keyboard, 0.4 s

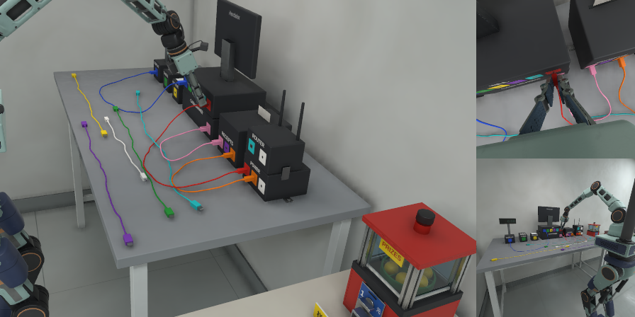R -82 552 1492, 40 90 16, 40 -2 -92, 12. Base. Camera 1547, 4 46 89, 100 -8 0

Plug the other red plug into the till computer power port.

> d6 r1 w2 x12
